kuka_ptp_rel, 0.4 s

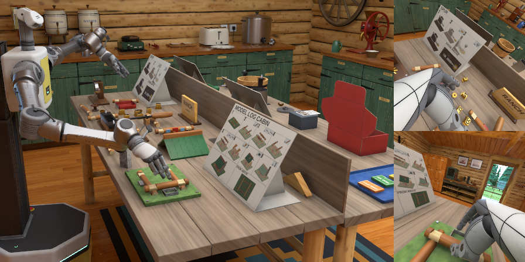R joints 15 75 -26 79 17 -50 108, 634 -788 69, 47 -15 -87, 28 -91 31, 19, tips 15 26 134, 17 75 136, 7 47 76, -11 44 68. L joints 56 83 -29 137 -110 92 -21, 503 250 262, 57 -54 -62, -33 -84 43, 104, tips 9 10 133, 25 -112 135, 6 -113 135, -11 -113 131. Torso joints 648. Base. Camera 495 -2235 729, 16 93 -32, 99 -17 0

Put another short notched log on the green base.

R: PTP_REL {A1 -8.78, A2 10.32, A3 3.51, A4 16.34, A5 3.90, A6 3.21, A7 -1.47}
R: GRIP(19.6)
R: SET_thumb({thumb_x 0.0, thumb_y 1.9, thumb_z -0.2})
R: SET_middle({middle_x 0.1, middle_y -0.8, middle_z 2.8})
R: SET_ring({ring_x 0.0, ring_y -0.3, ring_z 1.1})
L: PTP_REL {A1 -0.10, A2 -0.14, A3 -0.14, A4 0.01, A5 -0.25, A6 -0.01, A7 0.04}
SET_torso({t1 1.3})
